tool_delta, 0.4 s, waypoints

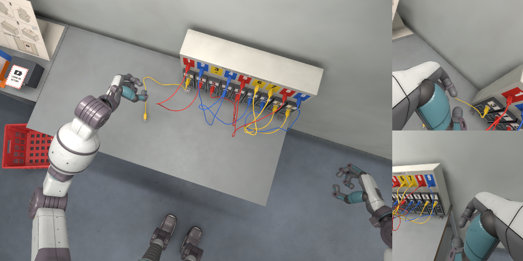R 496 1023 -25, -57 80 18, 38 7 92, 13, tips 24 35 133, 26 82 135, 9 55 93. L -207 1010 318, 74 66 12, 48 -39 -79, 13, tips 24 -35 133, 26 -82 135, 9 -54 93. Base. Camera 1286, -1 99 15, 100 1 0

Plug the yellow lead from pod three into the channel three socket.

R500500500500500500501t500500500i500501500m499500500 L446477500478488546501t500501499i500500500m500500500 B500500500
